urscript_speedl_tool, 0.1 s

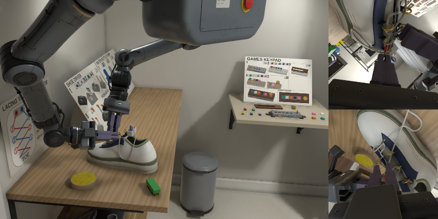R -185 517 1089, -12 87 -47, 83 35 44, 13. L -167 507 1025, 94 15 31, -9 -77 63, 2. Base. Camera 648, 1 36 93, 100 -3 0

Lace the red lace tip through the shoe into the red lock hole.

speedl(in_tool([0.003, 0.013, -0.023, 0.10, -0.03, 0.07]), a=5) # right
rq_move(220) # right
speedl(in_tool([-0.021, -0.005, -0.008, 0.00, 0.00, 0.00]), a=5) # left
rq_move(251) # left
set_base([0.000, 0.000, 0.00])
